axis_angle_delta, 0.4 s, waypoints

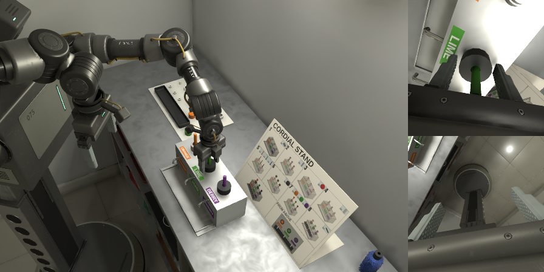R 381 -140 510, 0 0 -100, 0 -100 0, 110. L 591 152 146, 0 0 -100, 58 81 0, 60. Base. Camera 752 -681 1171, -15 68 -72, 98 21 0

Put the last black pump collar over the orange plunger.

right position: 0.0 0.0 0.0
left position: -0.2 0.5 6.8; rotation: 0.03 -0.05 1.00 3.1
base: 0.0 0.0 0.0
